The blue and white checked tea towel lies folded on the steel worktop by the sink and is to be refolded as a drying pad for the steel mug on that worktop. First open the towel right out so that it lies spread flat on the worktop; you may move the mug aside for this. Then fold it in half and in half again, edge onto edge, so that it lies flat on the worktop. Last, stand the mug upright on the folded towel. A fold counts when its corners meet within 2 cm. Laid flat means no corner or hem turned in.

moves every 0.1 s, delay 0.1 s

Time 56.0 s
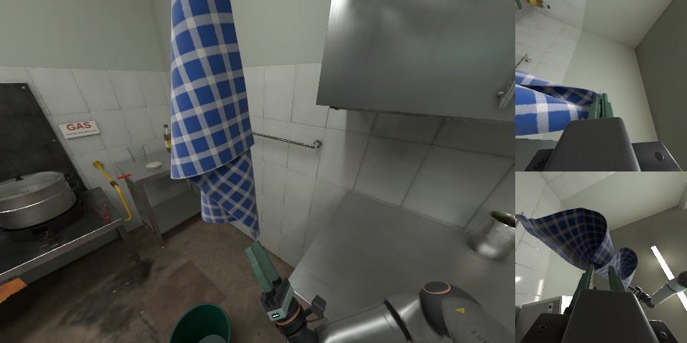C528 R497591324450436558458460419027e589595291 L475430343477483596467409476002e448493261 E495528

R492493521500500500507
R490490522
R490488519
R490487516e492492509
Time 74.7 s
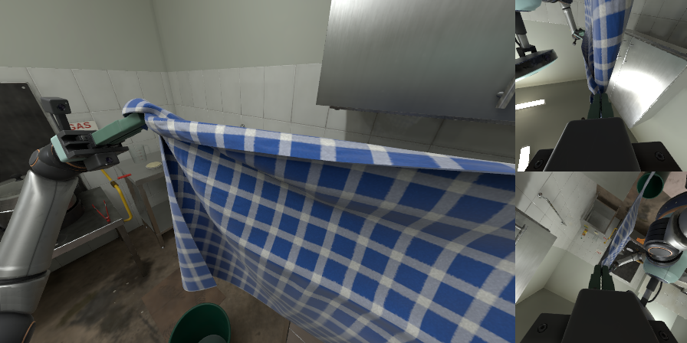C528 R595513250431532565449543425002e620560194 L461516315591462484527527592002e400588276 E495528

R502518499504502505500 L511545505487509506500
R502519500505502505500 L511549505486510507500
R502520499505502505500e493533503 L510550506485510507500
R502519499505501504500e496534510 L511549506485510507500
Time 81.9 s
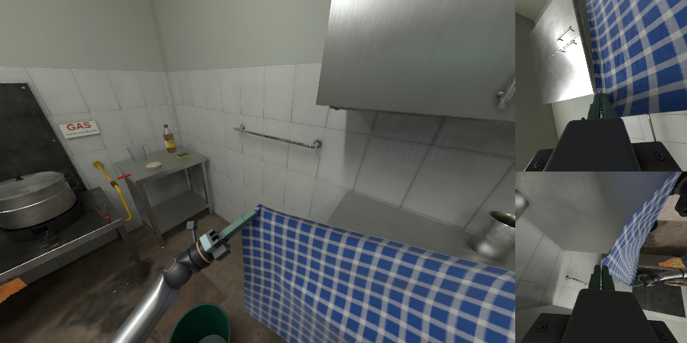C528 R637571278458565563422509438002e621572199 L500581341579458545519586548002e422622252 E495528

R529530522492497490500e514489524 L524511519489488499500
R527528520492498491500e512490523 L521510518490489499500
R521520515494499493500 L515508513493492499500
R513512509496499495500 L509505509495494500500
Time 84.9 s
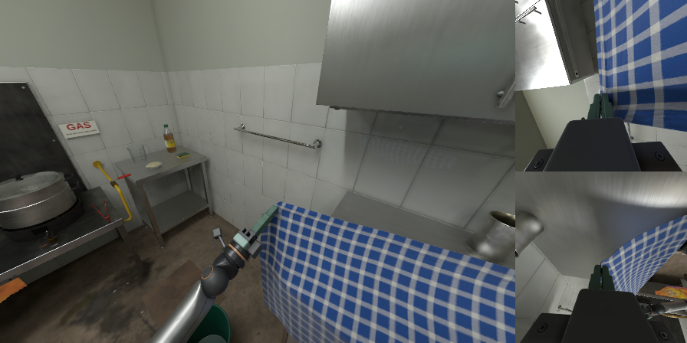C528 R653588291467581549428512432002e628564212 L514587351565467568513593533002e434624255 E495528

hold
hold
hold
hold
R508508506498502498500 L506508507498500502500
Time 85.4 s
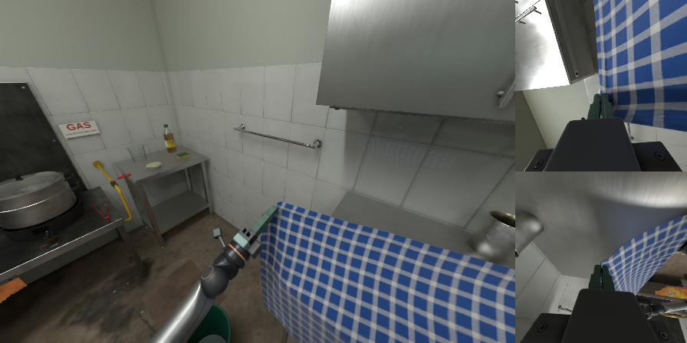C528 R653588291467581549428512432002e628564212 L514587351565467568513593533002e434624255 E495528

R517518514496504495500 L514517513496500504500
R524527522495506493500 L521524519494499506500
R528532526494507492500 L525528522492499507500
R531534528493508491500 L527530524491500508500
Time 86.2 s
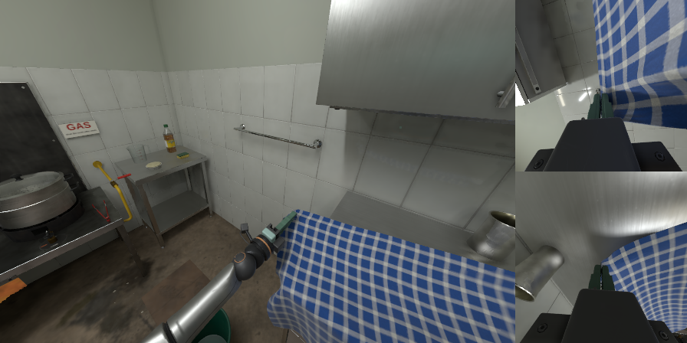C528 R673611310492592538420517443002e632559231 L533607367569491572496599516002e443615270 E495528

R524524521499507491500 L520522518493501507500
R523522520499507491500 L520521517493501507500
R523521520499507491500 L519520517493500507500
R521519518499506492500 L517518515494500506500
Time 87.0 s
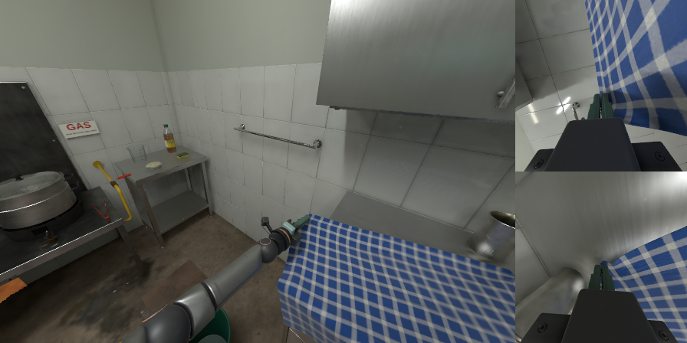C528 R689627324517592534417532455002e630558253 L548621378569513571481598501002e460600283 E495528

hold
hold
hold
E499501
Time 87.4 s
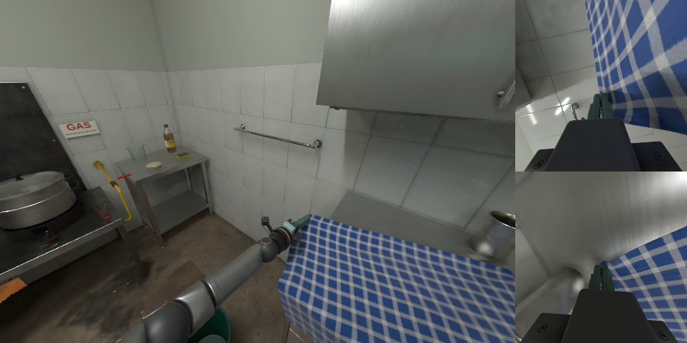C528 R689627324517592534417532455002e630558253 L548621378570514570481598500002e459599283 E495528

E486507
E459519
E425535
E396548
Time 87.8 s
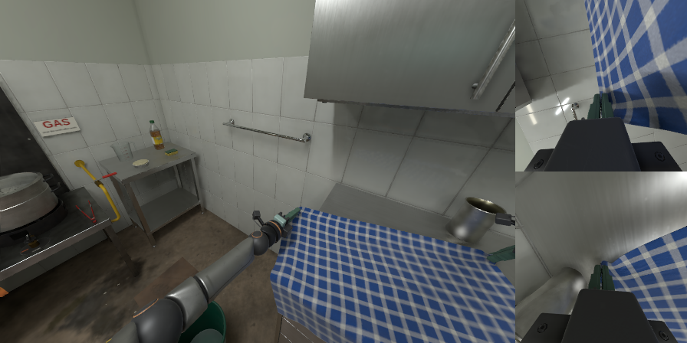C531 R679626342514592536421532447002e627557266 L533620382563514577481598498002e454598279 E490531

E381555
E383554
E402546
E436530
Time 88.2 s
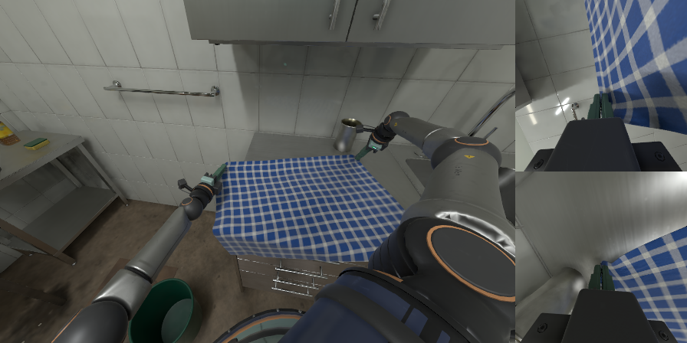C544 R604621414495592538456532416002e594553323 L456615380519514597484598489002e436593253 E461544

hold
hold
hold
hold
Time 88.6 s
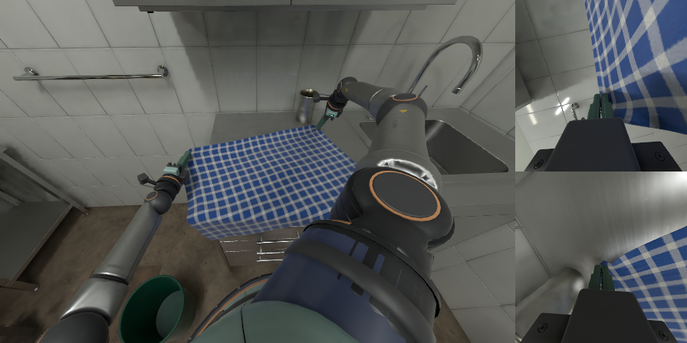C548 R573619429489592537470532410002e578551337 L433613372503514599486598487002e433591243 E452548

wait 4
R499499499 L499502500
R498498499500501500524 L500504500500499500524
hold
L500501500
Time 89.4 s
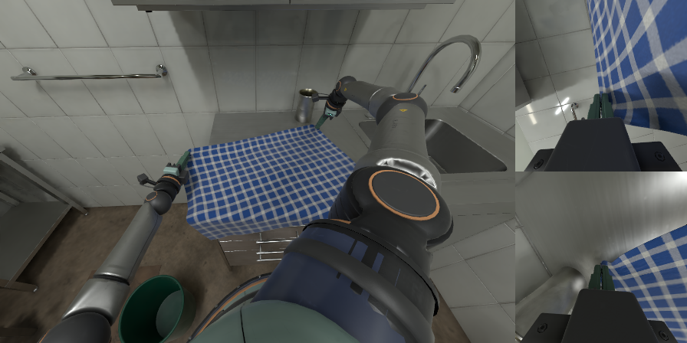C548 R572619429489592537470532410005e578551337 L432614371502514599486598487002e434592242 E452548

hold
hold
hold
hold
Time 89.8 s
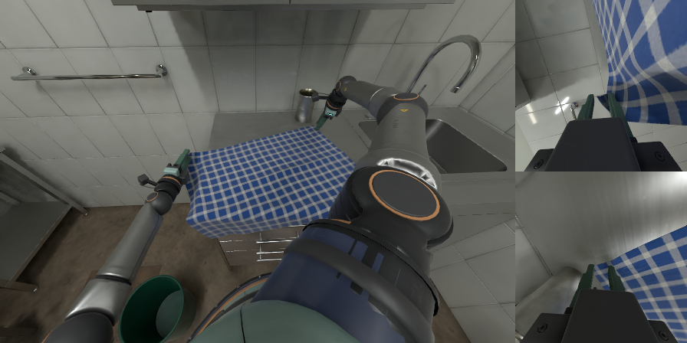C548 R572619429489592537470532410026e578551337 L432614371502514599486598487026e434592242 E452548

hold
hold
hold
hold
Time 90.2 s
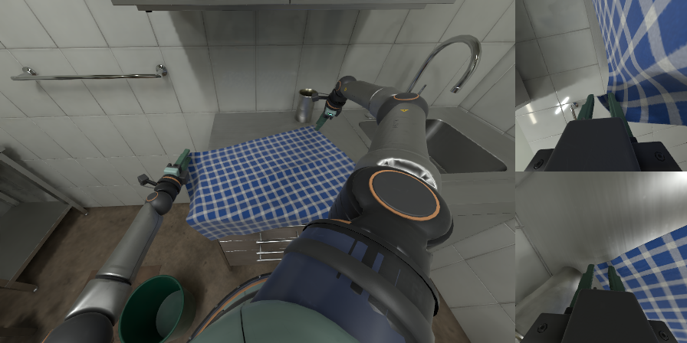C548 R572619429489592537470532410026e578551337 L432614371502514599486598487026e434592242 E452548

R501488496500497499503 L492497498500501504503
R501476492500495499504 L483494495500502509504
R498471489500494499500 L479492490500503512500
R492473488500493498500 L479490486500505514504
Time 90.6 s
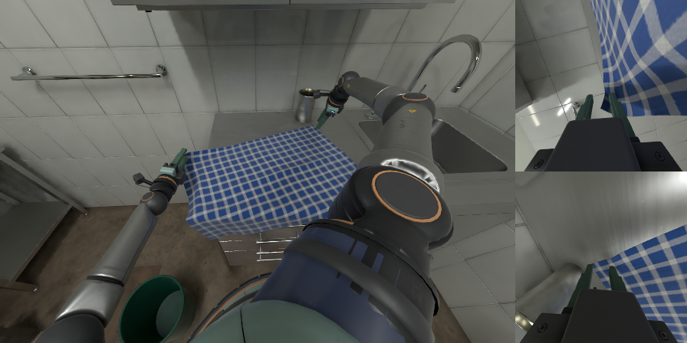C548 R572614428488592536473532409030e581550335 L429613370502514599479597487030e430591241 E452548

R483478486500487497500 L480487478500509517500
R473484485499482496503 L484486469500513519503
R465487483499479496500 L485485460499515522500
R459490481500477496500 L488484456499516523503
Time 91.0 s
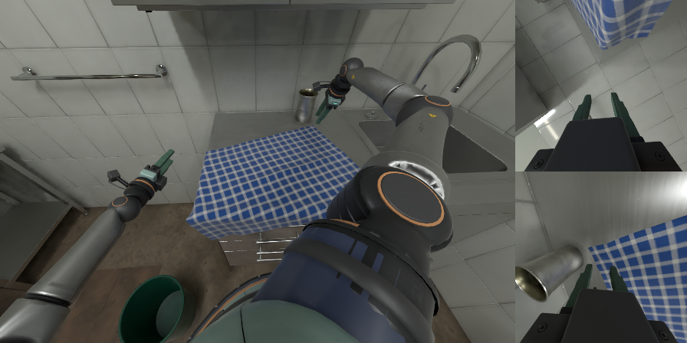C548 R565604422486593534492533406033e586550331 L420608361511516598455589491037e413585232 E452548

R458493479500477495500 L493484456499516522500
R456495478500477495500 L498486459499516522500
R455496478500476494500 L501488465499517521500
R454497477501474493504 L504490469499517520505
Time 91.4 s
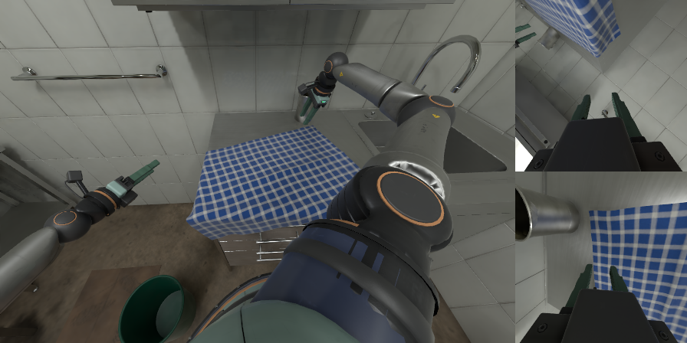C548 R546600413482594528528532410033e586550331 L417601342527525593427568503040e397572216 E452548

R454498477502474493500 L507491472499517519500
R456499477501476493500 L509492474499516518500
R454500477501475493500 L511492474499516519500
R455500477502476493500e483495512 L511493475498516518504
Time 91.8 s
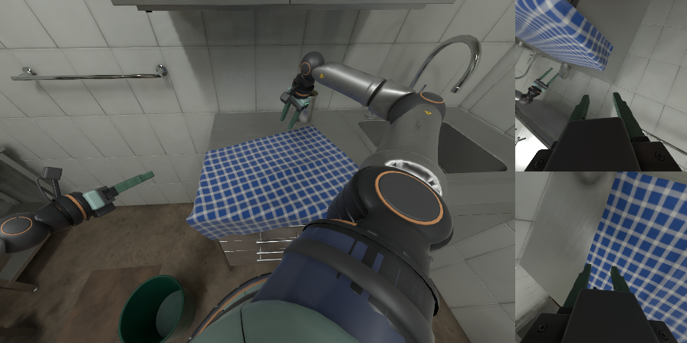C548 R526599402483596524563529428037e582549334 L419597329540537584413545522045e391564209 E452548

R456501478502476494500 L511494477498515517500
R454502478501476493503e476492515 L511494478499515517500e497489497
R455504481501477493500e472492515 L510496479498515516500e497484495
R454504483503476493500 L510496480498515514506e498480498
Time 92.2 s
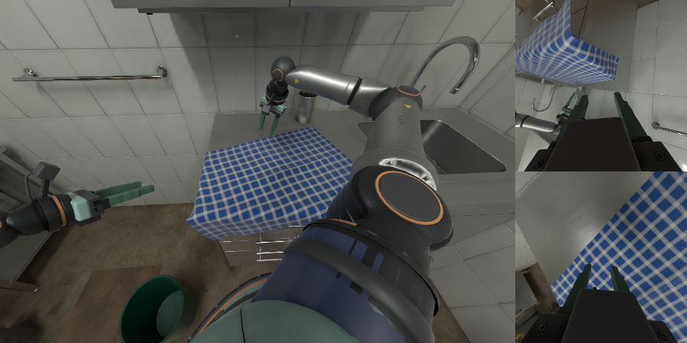C548 R506601392485597520588522457039e573548340 L424595318547551573412522542049e389557205 E452548

R455508483503476493500 L511495480498515511500
R455510484503476494500 L511496481498515508504
R454512487503476494500 L510497483498515507500
R454513489504477494500 L510498485498515507504
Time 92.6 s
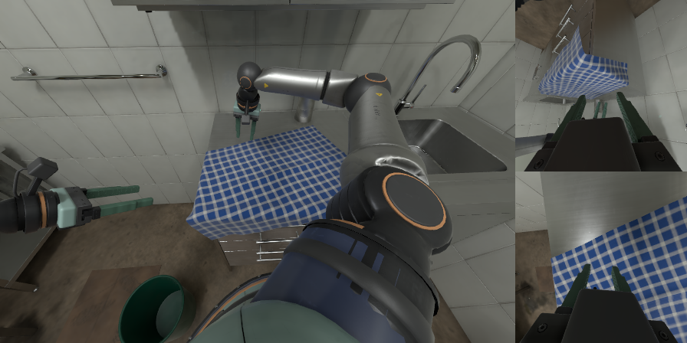C548 R485603385488597520599513494040e558544346 L429592309552562559421508561059e389550204 E452548

R455514489504477494500 L510498487497514507500
R459513489503479494500 L509498489497513506500
R469509492503484496500 L506499492498510504500
R479507495502489497500 L504499494499506503500
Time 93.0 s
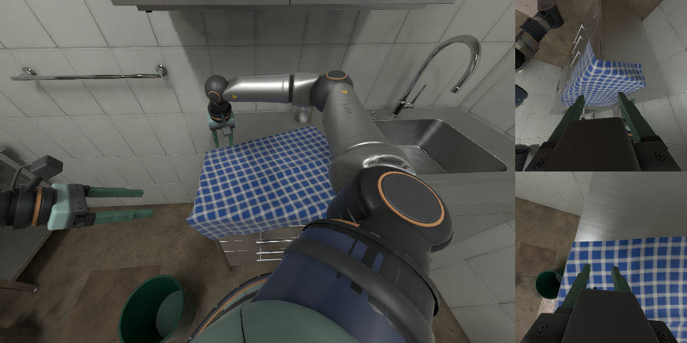C548 R466609380491597521596503528040e540545349 L434592304556569545435503576063e389548206 E452548

R489503498501494499500 L503499497500503502500
L501500499
hold
hold
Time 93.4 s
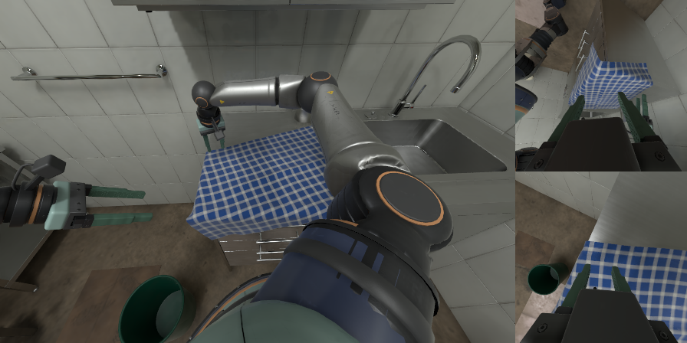C548 R460610378491597522592500539040e534545349 L435591302557571541440502580063e390547207 E452548

R503510504501501501500e503499500
R505519509503501501500e505503500
R505521511504501501500
R505519509503501501500
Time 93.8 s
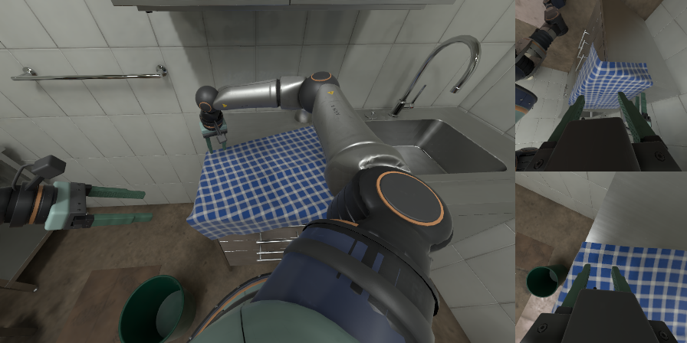C548 R461614380490597524593500538040e535546349 L435591302557571541440502580063e390547207 E452548

R503512505502501501500
R501504502
hold
hold
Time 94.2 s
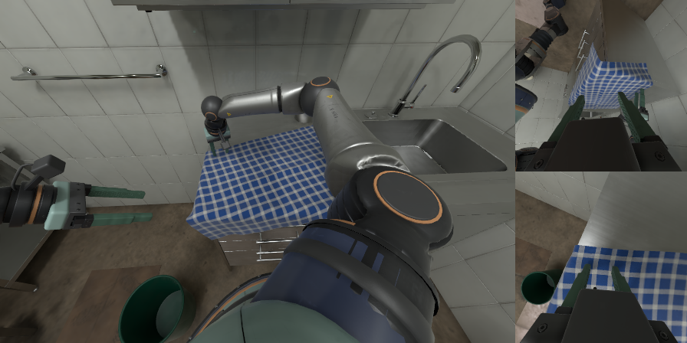C548 R462620383490596527593500537040e536548349 L435591302557571541440502580063e390547207 E452548

hold
R500501500
R500503500
R500504500
R500503500
R500503500
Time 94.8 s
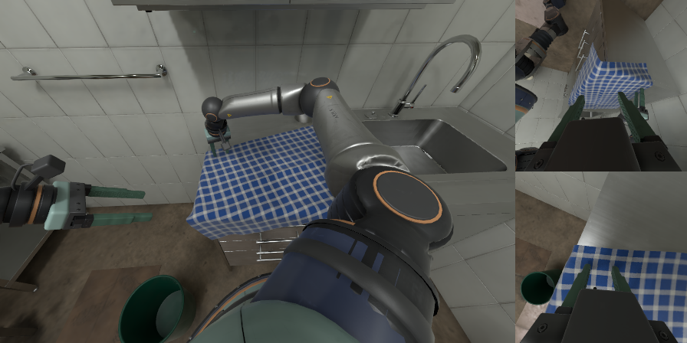C548 R462621383490596527593500537040e536548349 L435591302557571541440502580063e390547207 E452548

R500503500
R500503500
R500504500
R500504500
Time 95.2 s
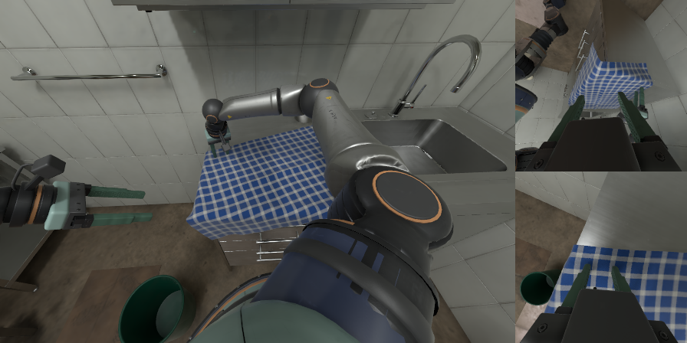C548 R462622383490596527593500537040e536549349 L435591302557571541440502580063e390547207 E452548

R500500500
hold
hold
hold
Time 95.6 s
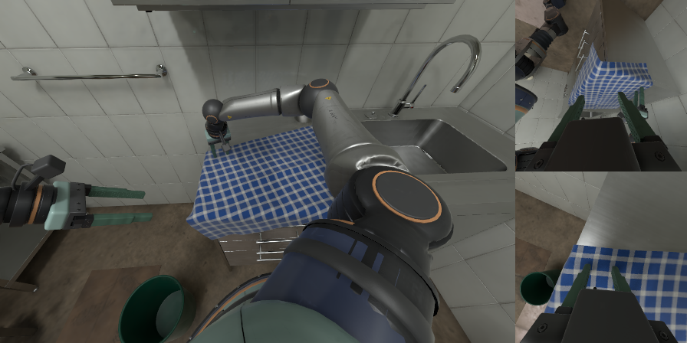C548 R462622383489596527593500537040e536549349 L435591302557571541440502580063e390547207 E452548

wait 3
R500501499
R500502500
R503503506500501500500
R507503513500503500500
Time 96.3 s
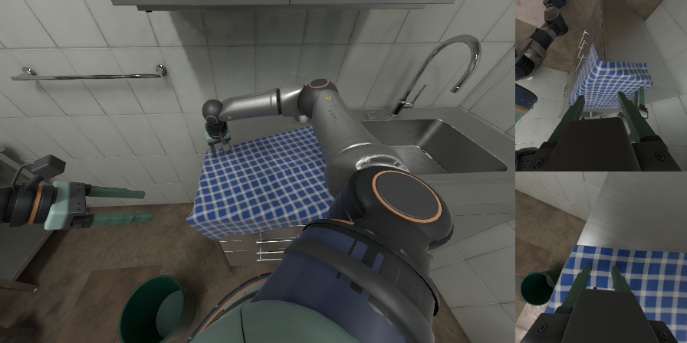C548 R462622383489596528593500536040e536549350 L435591302557571541440502580063e389547207 E452548

R512503521500505500500
R515503528500506500500
R517503531500507499500
R517503531500507499500
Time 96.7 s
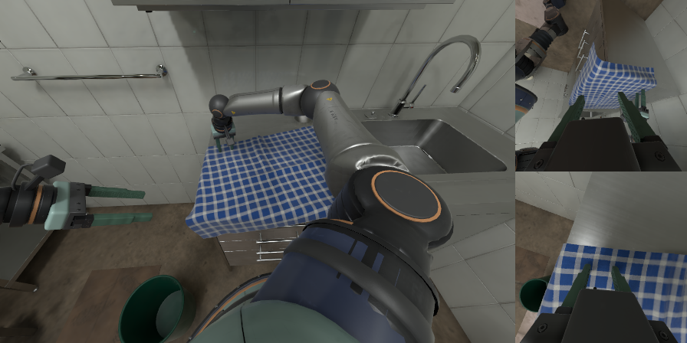C548 R467622393491596528596500529040e537549350 L435591302557571541440502580063e389547207 E452548

R518503531500507500500
R519503531500507500500
R519503532500507500500
R518503530500507499500
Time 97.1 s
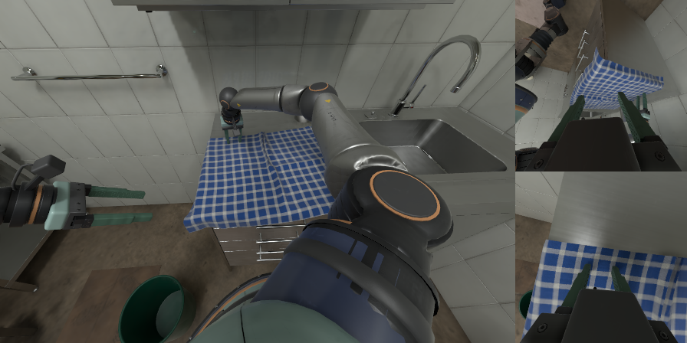C548 R475622406494596528598500519040e536551350 L435591302557571541440502580063e389547207 E452548

R519503530500507499500
R519503529501507500500
R517503525501506500500
R513503518500504499500
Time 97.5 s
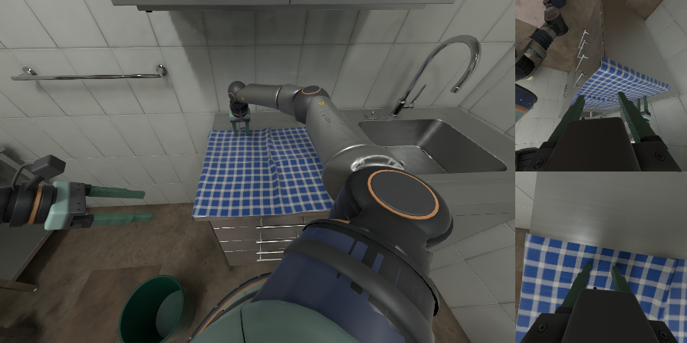C548 R482622418497596529600500509040e532552349 L435591302557571541440502580063e390547207 E452548

R507503510500502499500
hold
hold
hold
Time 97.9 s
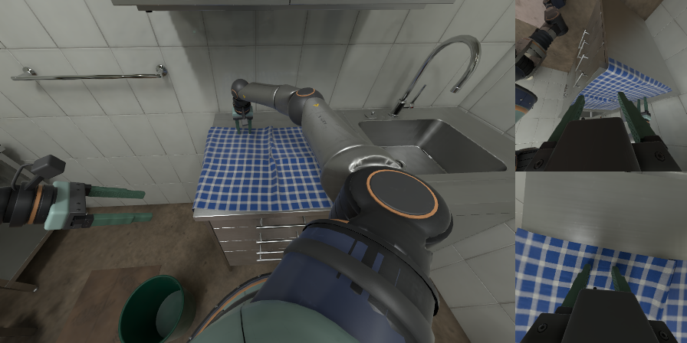C548 R484622421498596529600500506040e529553349 L434591302557571541440502580063e390547207 E452548

hold
hold
hold
hold
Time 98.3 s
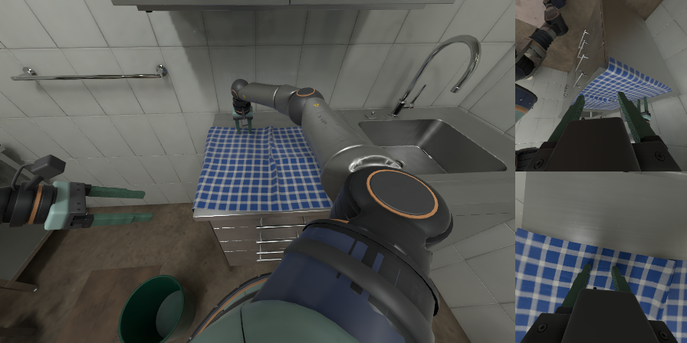C548 R484622421498596529600500506040e529553349 L435591302557571541440502580063e390547207 E452548

hold
hold
hold
R501503501
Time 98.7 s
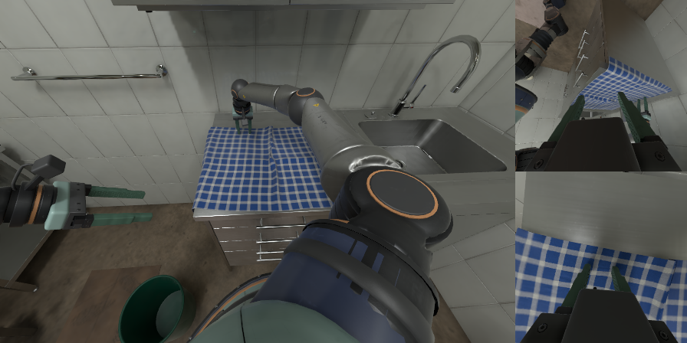C548 R484622421498596529600500506040e529553349 L435591302557571541440502580063e390547207 E452548

hold
R501503501
R500499500500500500500
R503490497
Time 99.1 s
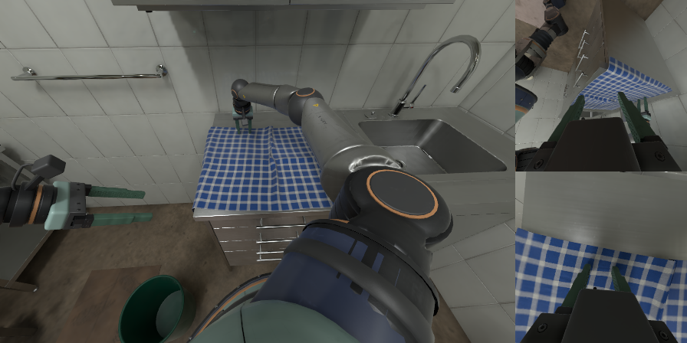C548 R484622421498596529600500506040e529553349 L435591302557571541440502580063e390547207 E452548

R507479494500501500500
R512471490500502500500
R518471488499504501500
R530477486498511503500
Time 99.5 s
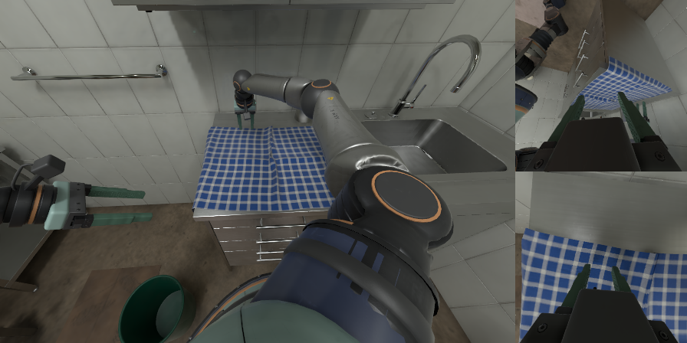C548 R488613418499596529600500504040e536549350 L435591302557571541440502580063e390547207 E452548

R542485483497518504500
R547490482496520504500
R547492482496520505500
R546493482496520505500
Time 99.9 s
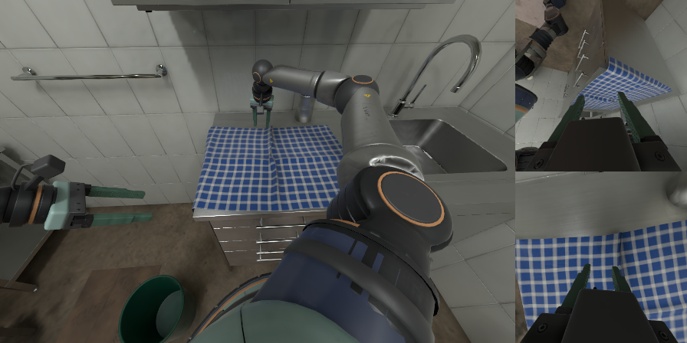C548 R506606411500597525597506478040e556546347 L434591302557571541440502580063e389547207 E452548

R548494482495521505500
R547496482495521505500
R546498482496520504503
R546499482497520501500
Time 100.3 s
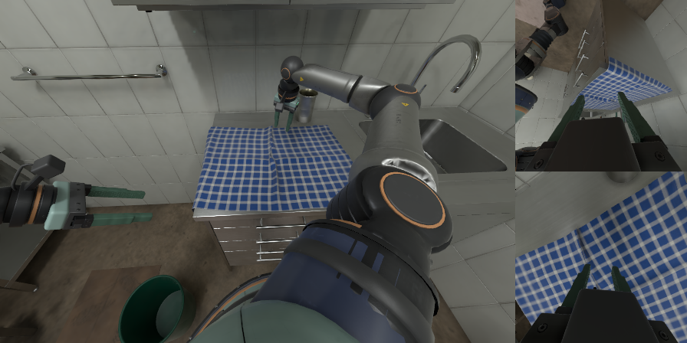C548 R528604403499598519585511448040e574548340 L435591302557571541440502580063e390547207 E452548

R547501481498520498500
R548504481498520497500
R548506481498520497503
R546506482498520497500e520508479
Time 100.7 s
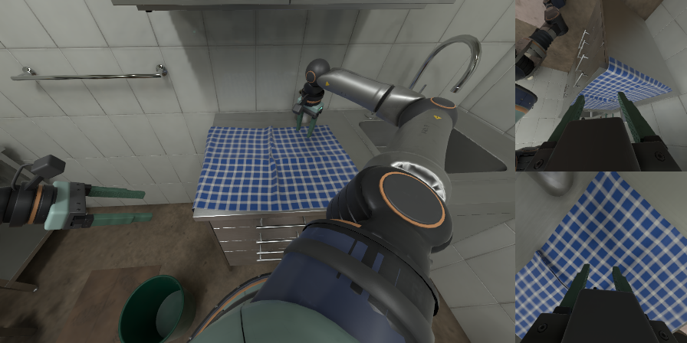C548 R549605395506599516565508424046e587550330 L435591302557571541440502580063e389547207 E452548

R546507481498520497500e518510478
R546508481498520497500
R546508481499520496503
R545508482499519496500
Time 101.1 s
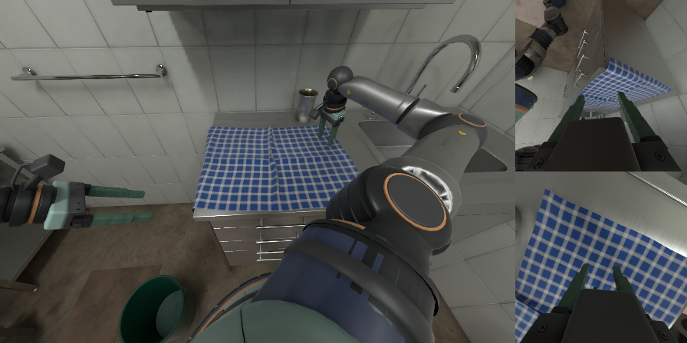C548 R570608386515598510539503408049e596554321 L434591302557571541440502580063e389547207 E452548

R539506484499517497500
R530505488498513498500e507503488
R520503492499508499500e504503493
R509501497500504499500e502502496
